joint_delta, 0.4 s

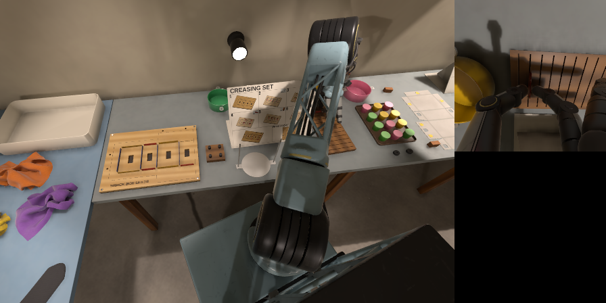R joints 42 66 -20 66 21 53 130, 569 -665 59, -4 1 -100, -97 24 4, 6, tips 0 -16 176, 30 122 159, 0 14 178, -30 125 157. Torso joints 584. Base. Head -25 56. Camera 4 173 922, 50 -23 -83, -42 -91 0

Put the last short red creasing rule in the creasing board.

R502514502494503492499499t500501500i500503497m500500500r500500500 B500500500
